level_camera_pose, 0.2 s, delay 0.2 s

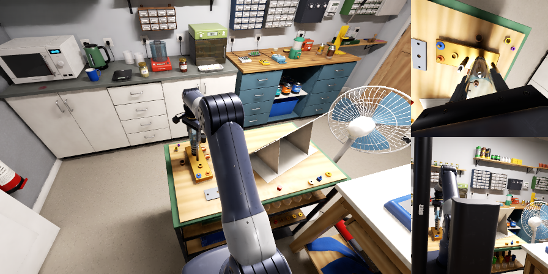R -56 587 638, 0 100 0, -74 0 67, 50. Base. Camera 759, 0 68 73, 100 0 0
R486647410500600500426500567050 B500500500

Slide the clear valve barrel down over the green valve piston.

R487647410500600500426500567040
